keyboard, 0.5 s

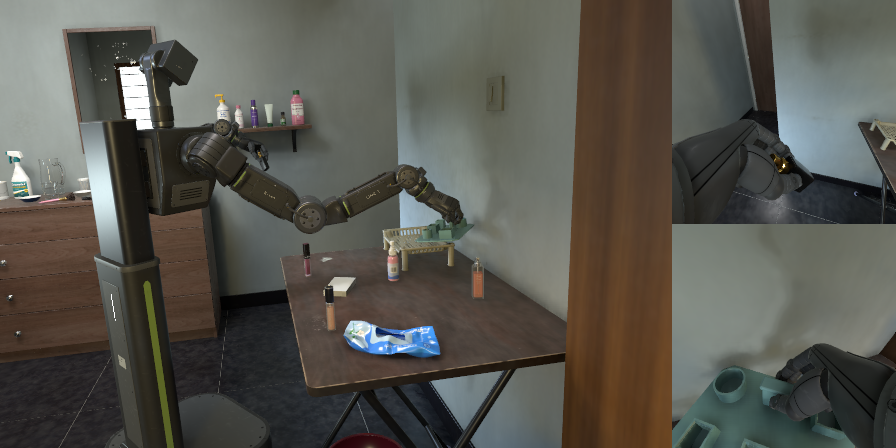R 323 340 1464, 30 85 44, 83 0 -56, 6, tips 13 28 104, 21 46 105, 8 48 105, -8 34 48, -18 34 44. L -303 179 2031, 42 79 -45, -74 0 -68, 14, tips 15 -24 105, 19 -50 106, 5 -50 106, -9 -36 47, -18 -35 43. Base. Camera 1252, -1 22 98, 100 6 0

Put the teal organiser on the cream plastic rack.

R> a27 f5 w73 q20 x6 ring -1 1 -1 little 0 1 -1 L> x14 thumb -1 0 0
